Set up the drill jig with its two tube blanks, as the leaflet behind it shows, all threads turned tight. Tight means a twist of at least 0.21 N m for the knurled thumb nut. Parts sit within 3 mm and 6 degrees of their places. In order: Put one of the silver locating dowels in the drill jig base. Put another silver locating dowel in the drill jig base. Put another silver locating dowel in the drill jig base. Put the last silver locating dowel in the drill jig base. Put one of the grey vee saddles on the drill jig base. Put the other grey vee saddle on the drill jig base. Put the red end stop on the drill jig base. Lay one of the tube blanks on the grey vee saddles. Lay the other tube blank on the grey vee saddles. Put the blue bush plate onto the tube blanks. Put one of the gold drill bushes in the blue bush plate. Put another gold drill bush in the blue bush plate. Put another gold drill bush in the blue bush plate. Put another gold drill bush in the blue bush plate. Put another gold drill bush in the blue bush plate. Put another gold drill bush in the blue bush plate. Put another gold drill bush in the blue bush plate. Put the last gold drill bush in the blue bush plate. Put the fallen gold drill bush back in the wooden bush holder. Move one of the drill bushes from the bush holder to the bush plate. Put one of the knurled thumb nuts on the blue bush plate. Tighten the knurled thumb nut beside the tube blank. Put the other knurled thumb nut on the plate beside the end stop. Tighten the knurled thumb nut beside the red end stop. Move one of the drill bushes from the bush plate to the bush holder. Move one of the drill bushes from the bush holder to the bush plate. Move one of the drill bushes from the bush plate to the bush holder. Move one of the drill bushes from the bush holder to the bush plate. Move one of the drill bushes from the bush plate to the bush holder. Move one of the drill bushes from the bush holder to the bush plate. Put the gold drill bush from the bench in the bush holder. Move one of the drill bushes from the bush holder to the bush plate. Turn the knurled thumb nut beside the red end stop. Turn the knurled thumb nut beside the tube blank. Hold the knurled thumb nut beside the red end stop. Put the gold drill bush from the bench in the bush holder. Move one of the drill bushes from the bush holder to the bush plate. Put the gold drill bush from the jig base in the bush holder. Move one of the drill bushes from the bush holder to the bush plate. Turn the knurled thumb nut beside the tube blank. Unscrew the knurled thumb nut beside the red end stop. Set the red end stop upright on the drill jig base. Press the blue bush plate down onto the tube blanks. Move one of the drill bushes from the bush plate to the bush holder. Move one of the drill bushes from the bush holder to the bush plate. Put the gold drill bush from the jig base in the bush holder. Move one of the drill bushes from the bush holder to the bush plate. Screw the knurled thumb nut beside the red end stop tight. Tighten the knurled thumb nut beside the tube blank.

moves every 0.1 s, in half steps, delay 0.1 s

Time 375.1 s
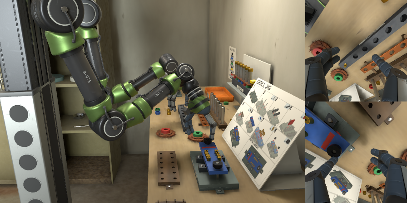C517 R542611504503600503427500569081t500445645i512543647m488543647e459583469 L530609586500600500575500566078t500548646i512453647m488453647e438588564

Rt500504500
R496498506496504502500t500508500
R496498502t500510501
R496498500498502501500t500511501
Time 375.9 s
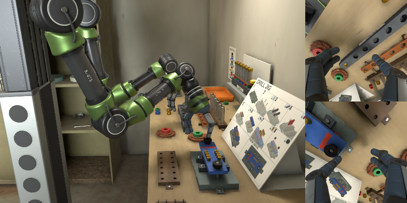C517 R541611505500600500428500570069t500457645i512543647m488543647e461582472 L530609586500600500575500566078t500548646i512453647m488453647e438588564

R497504508
R498506510t500497500
R498508505
R496506495
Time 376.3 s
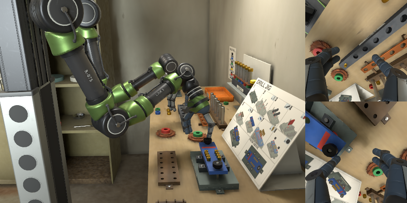C517 R541612506500600500429500570078t500452646i512547647m488547647e461582472 L530609586500600500575500566078t500548646i512453647m488453647e438588565

R495504485
R503502474
R513500467
R514502456t500498500
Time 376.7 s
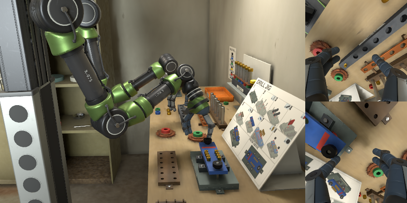C517 R541613506500600500428500570077t500453646i512547647m488547647e460583471 L530609586500600500575500566078t500548646i512453647m488453647e438588565

R506502446t500496500
R490500445t500496500
R472500449
R457500465
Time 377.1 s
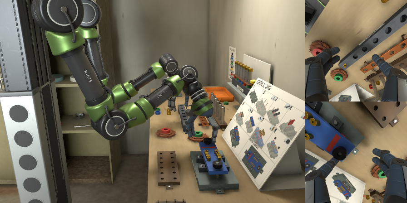C517 R543613499500600500428500569082t500449646i512547647m488547647e460583469 L530609586500600500575500566078t500548646i512453647m488453647e438588565

R450500484t500503500
R450500506t500504500
R457500522t500504500
R471500536
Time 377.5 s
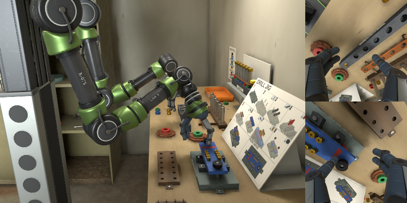C517 R537613495500600500429500570082t500448645i512547647m488547647e454585466 L530608585500600500575500566078t500548646i512453647m488453647e438588564

R485500547t500505500
R505500548t500505500
R523498549t500505500
R541500536
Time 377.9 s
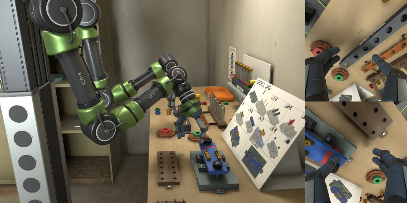C517 R533613500500600499430501571078t500453645i512547647m488547647e453585467 L530608585500600500575500566078t500548646i512453647m488453647e438588564

R548500517
R548500495t500496501
R542498476t500494501
R529500458t500492500
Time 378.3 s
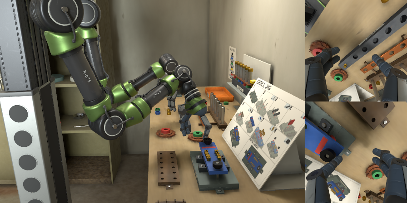C517 R539613505500600499429500570072t500458645i512547647m488547647e459583471 L530609586500600500575500566078t500548646i512453647m488453647e439588565

R513500448t500490500
R493500443t500488500
R474502444t500488499
R454500460t500495499
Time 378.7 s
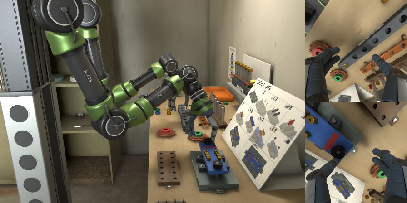C517 R544613501500600500427500569080t500450646i512547647m488547647e460583469 L531609586500600500575500566078t500548646i512453647m488453647e438588565

R449500480t500500499
R452500505t500503500
R460500523t500505501
R473500537t500505501
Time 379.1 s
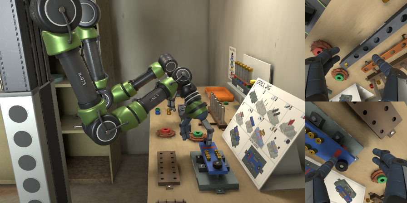C517 R536613495500600500429500570084t500446645i512547647m488547647e454585465 L530608585500600500575500566078t500548646i512453647m488453647e438588564

R486500544
R504500547t500506500
R524498546
R541498536t500502500
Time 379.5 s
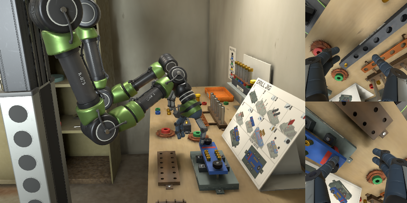C517 R533614500500600499430501571079t500451646i512547647m488547647e453585467 L530608585500600500575500566078t500548646i512453647m488453647e438588564

R550500521
R541500512t500496500
R528500509t500494500
Rt500493500
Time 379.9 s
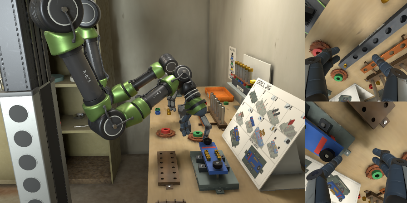C517 R539614506500600499429500570073t500457646i512547647m488547647e459583471 L530609586500600500575500566078t500548646i512453647m488453647e439588565

R504498505t500494500
hold
Rt500498500
Rt500501500
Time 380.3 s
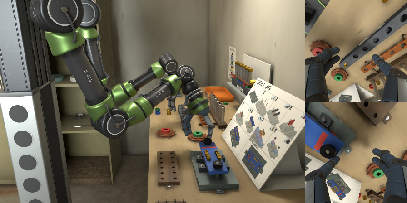C517 R541614506500600500429500570080t500450646i512547647m488547647e460582472 L530608586500600500575500566078t500548646i512453647m488453647e438588565

R499498498
hold
R497496493
R496496486502500499500
R505496478
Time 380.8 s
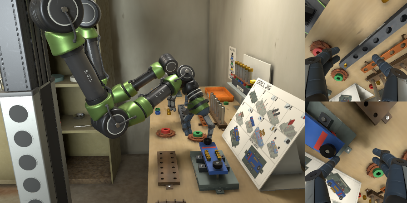C517 R541613507500600500429500570080t500451646i512547647m488547647e460582472 L530609586500600500575500566078t500548646i512453647m488453647e438588565

R517498470
R517498461
R511500453
R493500448
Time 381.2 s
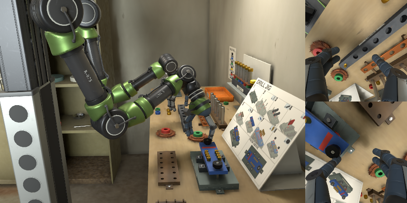C517 R543613504500600501428500570076t500454646i512547647m488547647e460583471 L530609586500600500575500566078t500548646i512453647m488453647e438588565

R476500449t500496500
R460500461t500499500
R451500477
R451500499t500503500
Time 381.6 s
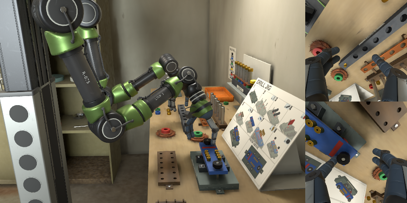C517 R541613496500600501428500570083t500447646i512547647m488547647e457584467 L530608586500600500575500566078t500548646i512453647m488453647e438588564

R455500517t500505500
R466500531
R478500542t500506500
R496498548t500507500
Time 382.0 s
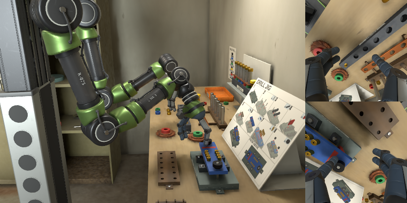C517 R534613497500600500429500570083t500447645i512547647m488547647e453585465 L530608585500600500575500566078t500548646i512453647m488453647e438588564

R513498551
R532498545t500504500
R542498529
R545498507t500497500
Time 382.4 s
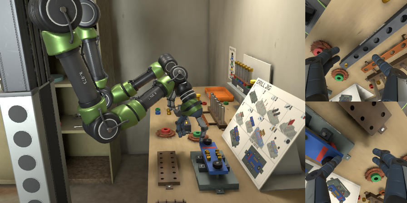C517 R534613503500600500430500571075t500456645i512547647m488547647e455584469 L530608585500600500575500566078t500548646i512453647m488453647e438588565

R543498488
R535498470t500495501
R525498459t500493501
R508498452t500491500
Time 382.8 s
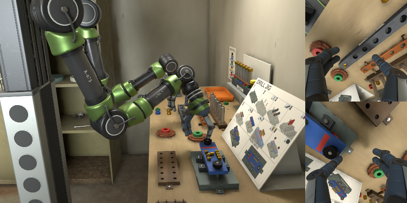C517 R542613505500600500428500570072t500458645i512547647m488547647e460583471 L530609586500600500575500566078t500548646i512453647m488453647e438588565

R492500446t500490500
R472500449t500492499
R458500462
R450498484
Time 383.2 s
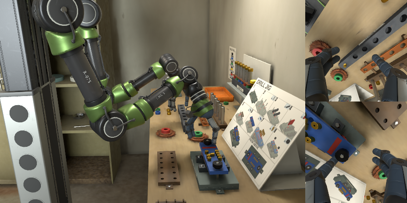C517 R543613499500600501428500569082t500448646i512547647m488547647e458584468 L531609586500600500575500566078t500548646i512453647m488453647e438588565

R453500502t500502500
R461500521t500504500
R470500534t500505500
R483500543t500507501
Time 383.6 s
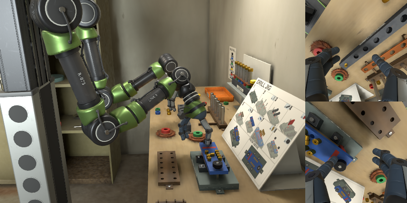C517 R535613496501600500429500570085t500445645i512547647m488547647e453585465 L530608586500600500575500566078t500548646i512453647m488453647e438588564

R497498550t500509501
R517498550t500511501
R534496548t500512501
R550496541t500514501
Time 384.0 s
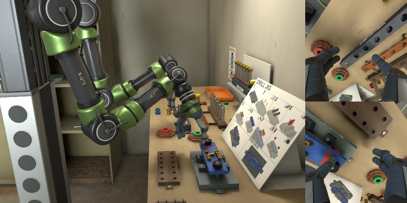C517 R533614500500600499431501573087t500443645i512547647m488547647e454585467 L530608585501600500575500566078t500548646i512453647m488453647e438588564

R562496533t500516501
R568496521t500516501
R509504509498500501500t500512501i500502500m500502500 B500500500
R503506512
